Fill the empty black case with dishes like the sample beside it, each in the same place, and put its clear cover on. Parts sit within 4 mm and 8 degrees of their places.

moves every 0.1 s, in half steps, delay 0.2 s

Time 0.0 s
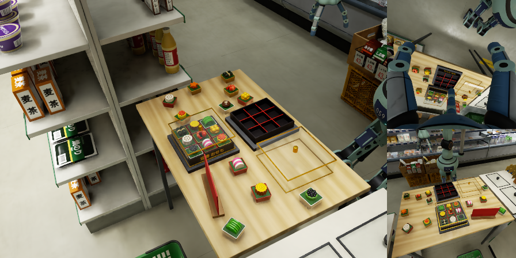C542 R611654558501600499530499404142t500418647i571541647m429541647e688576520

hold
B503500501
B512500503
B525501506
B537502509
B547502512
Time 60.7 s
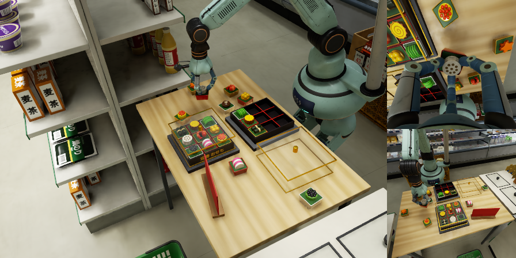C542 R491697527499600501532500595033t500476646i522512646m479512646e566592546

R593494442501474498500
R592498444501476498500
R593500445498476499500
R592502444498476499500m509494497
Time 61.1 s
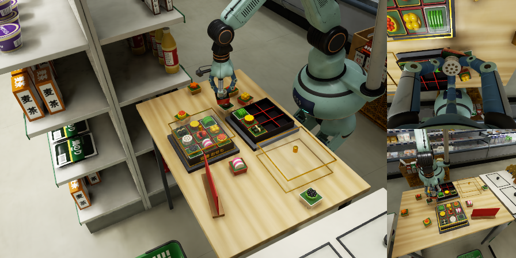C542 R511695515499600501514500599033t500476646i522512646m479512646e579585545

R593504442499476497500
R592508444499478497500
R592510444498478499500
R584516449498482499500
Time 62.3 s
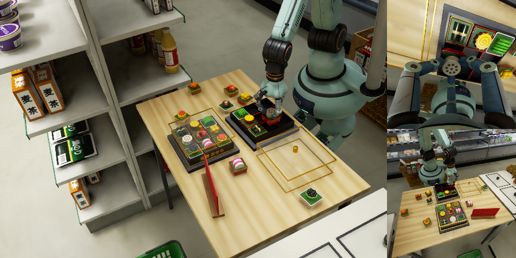C542 R553703491500600500480500598033t500476646i522512646m478512646e593581542

R501516503
R502530504
R501540503
R500542500
R500538500
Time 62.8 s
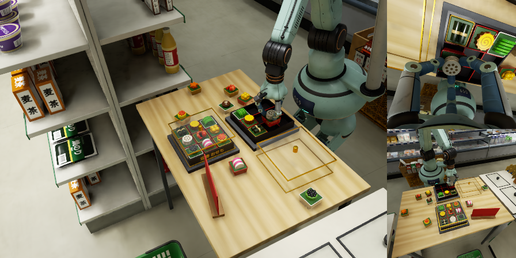C542 R553706491500600500480500598033t500476646i522512646m478512646e591581541

R502532501
R500522500
R500512500
hold
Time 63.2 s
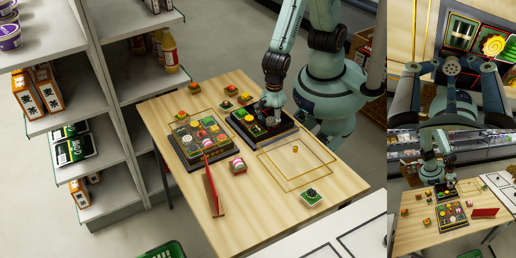C542 R553714491500600500480500598033t500476646i522512646m478512646e587584536

hold
Rt500505498i493495497m508496497
R500500500t500502499i498498499m503499499
R500496500t500499500i501501500m499501500
R500490500t500497500i502502500m497502500
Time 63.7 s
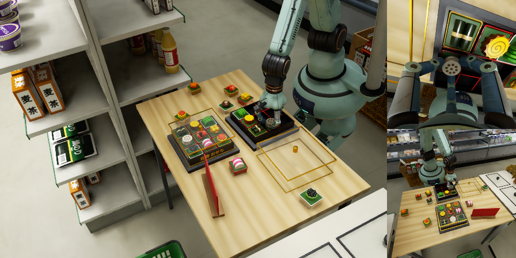C542 R553716491500600500480500598033t500476646i522512646m478512646e587584535

R500482500t500495500i504503500m496502500
R498474503500498500500t500491500i507504500m492504500
R493470519m494504500
R484468537500496500500
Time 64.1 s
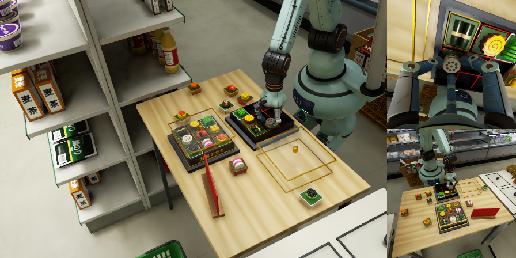C542 R553713492500600500480500598042t500471646i525514646m475514647e588584537

R473476561500490500500
R465484579502484501500
R461492589502476501500
R461498589502470501500
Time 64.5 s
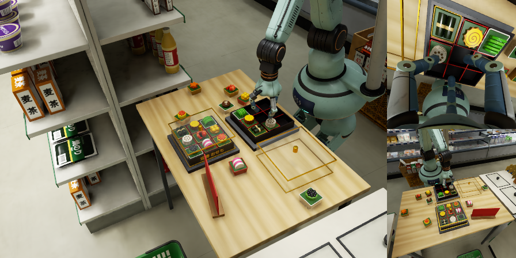C542 R550707499500600499476501597054t500465646i530517646m470517647e591581543

R461500589503466499500
R460502590503464499500
R458504589502464501500
R459506588502464501500
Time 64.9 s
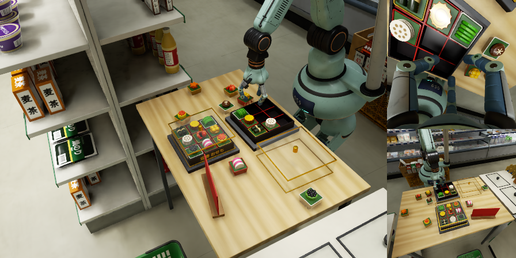C542 R540706521500600499453501588054t500465646i530517646m470518647e593579549

R460506590503464502500
R460508590503464502500
R461510589502464501500
R460514590503464499500
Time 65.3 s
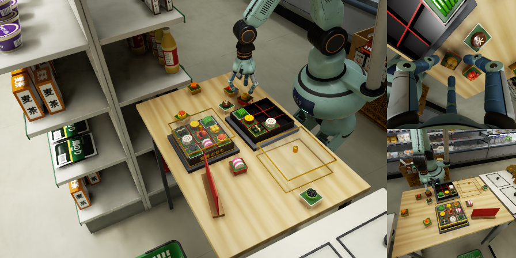C542 R532707537500600499434501575054t500465646i530517646m470518647e590580552

R462516583503470499500
R467518571502474501500
R480520544502482501500
R492520521502490501500
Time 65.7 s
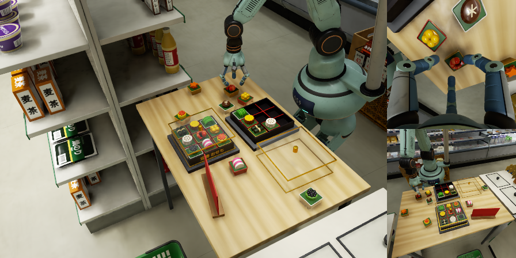C542 R523710558500600499416501555054t500465646i530517646m470518647e583582555

R497514505502494501500
hold
R500500500
hold
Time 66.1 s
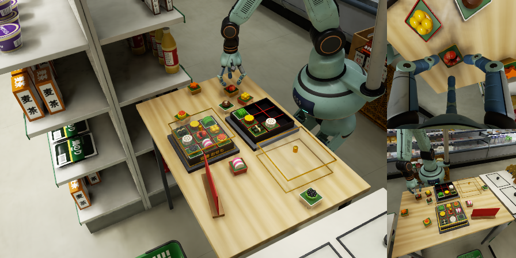C542 R521714562500600500412500548054t500465646i530517646m470518647e578584557

R500502500
R500512500
R498522499
R498528499
R498528499
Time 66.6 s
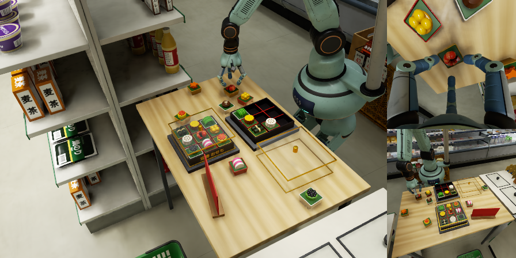C542 R521715563500600500412500548054t500465646i530517646m470518647e577585556

R500522500
R500512500
R500506500
R500502500
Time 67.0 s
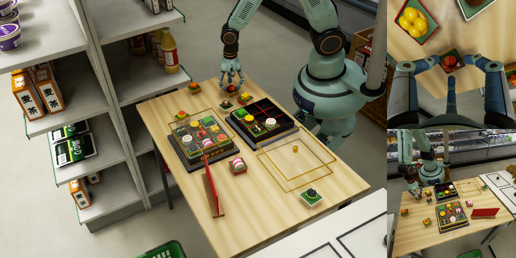C542 R521720562500600500412500548054t500465646i530517646m470518647e572587557

hold
hold
R500502500t500511500i490495500m510494500
R500504500
R500504500t500511500i490494500m510494500
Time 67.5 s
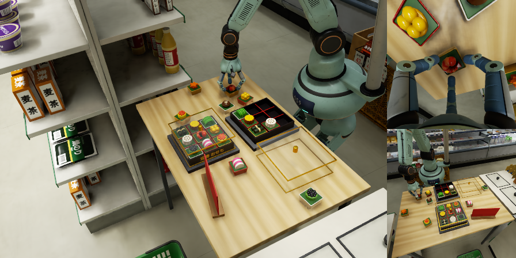C542 R521721562500600500412500548054t500465646i530517646m470518647e572587557

Rt500501500i498499499m503498499
Rt500503499i495497498m506496497
Rt500506497i492495496m509494495
Rm509495496
Rt500508498i491495497
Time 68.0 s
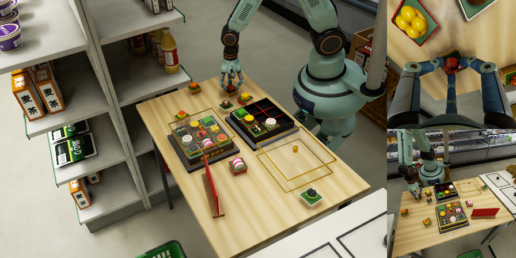C542 R521722562500600500412500548034t500475646i522513646m479512646e572587557

R500496500t500507498m509495497
R500492500
R500484500
R501476498
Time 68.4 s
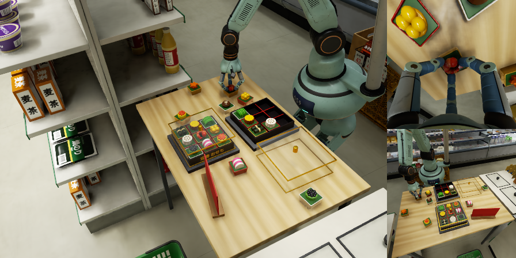C542 R521721562500600500412500548032t500476646i521512646m479512646e572587557

R503468495500498500500
R506462490500494500500
R510460480501484498500t500507497m510494496
R514462471501474498500t500508497i491494496
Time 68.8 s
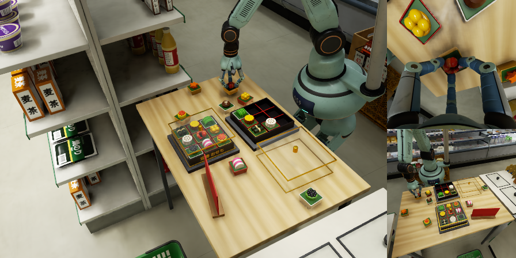C542 R521718562500600500412500548032t500476646i521512646m479512646e576585556

R516466463500464500500
R518470460500452500500
R518476457500440500500
R520480453500432500500
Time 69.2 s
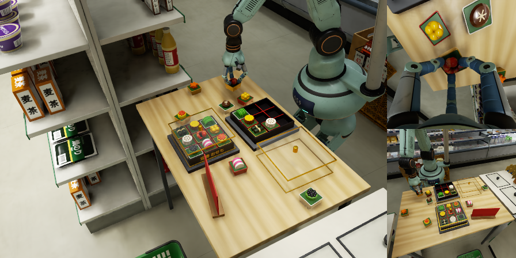C542 R523709557500600500406500534032t500476646i521512646m479512646e584582555

R521482452500424500500
R521484452501422498500
R521488452501422498500
R521490452500422500500
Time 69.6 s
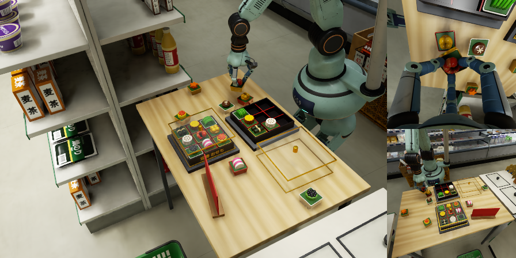C542 R528704546499600500402499481032t500476646i521512646m479512646e591579553

R521490452498422499500
R521492452498422499500
R521494452500422500500
R522494450500422500500
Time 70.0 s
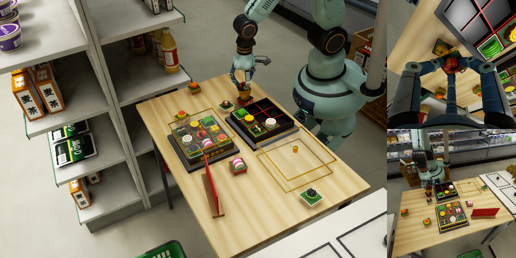C542 R533701536500600500429500429032t500476646i521512646m479512646e594578553

R522496450500422500500
R522498450500422500500
R522498450501422498500
R522498450501422498500
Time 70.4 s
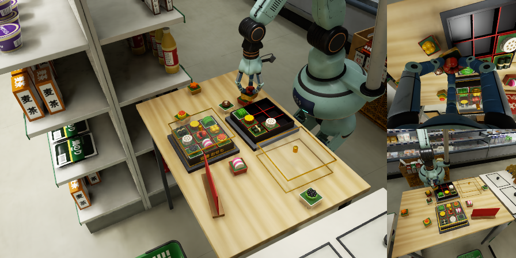C542 R538700525500600500480500402032t500476646i521512646m479512646e596578552

R521500452500424500500
R521502452500424500500
R519502455498432499500
R516504460498440499500
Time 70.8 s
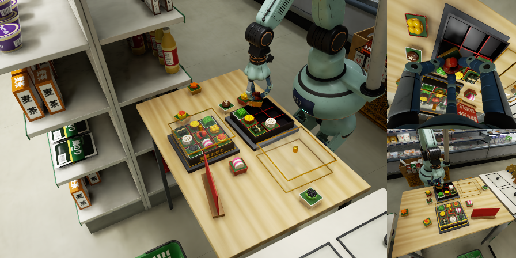C542 R542700514500600501539501408032t500476646i521512646m479512646e596578550

R511506471500452500500
R510510480500464500500
R505510489498476499500
R501508498498484499500
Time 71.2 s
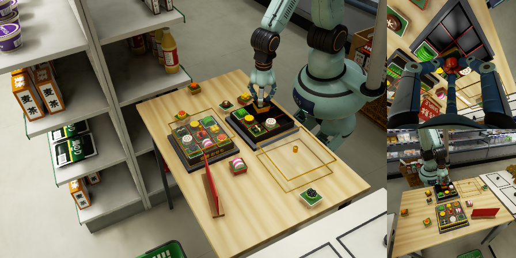C542 R546701506500600501575500434032t500476646i521512646m479512646e595579548

hold
hold
R500500500
hold
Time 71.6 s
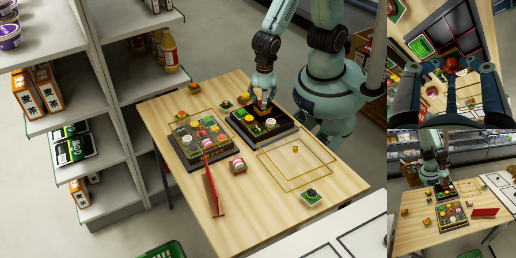C542 R547703505500600500583500445032t500476646i521512646m479512646e594579547

R500502500m509493496
R498516499
R497530498500498500500
R497540498
R498542499
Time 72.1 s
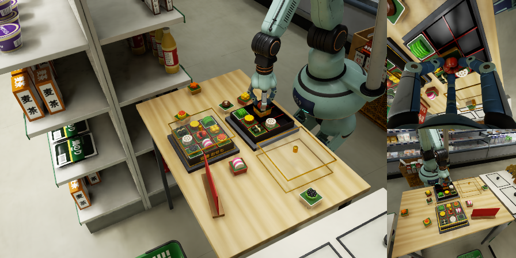C542 R546705505500600500583500444032t500476646i521512646m479512646e593580546

R500538500
R501530498
R501522498
R500514500
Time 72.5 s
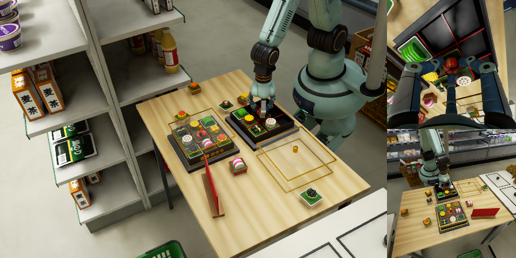C542 R546713504501600500583499445032t500476646i521512646m479512646e587582542

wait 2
Rt500506498i493496497m507496497
R500500500t500502499i498499499m502499499
R500494500t500499500i501500500m499501500
R500490500t500497500i503501500m497501500
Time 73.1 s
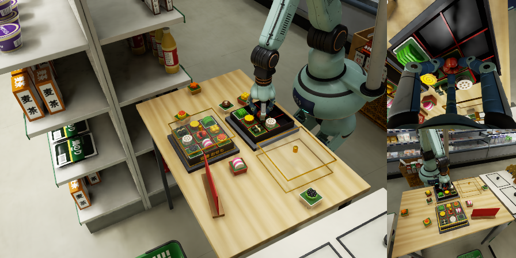C542 R546716504500600500584500445032t500476646i520512646m479511646e586583540

R500480500t500495500i504502500m496502500
R500468504t500491500i508505500m492505500
R493458526
R486456553
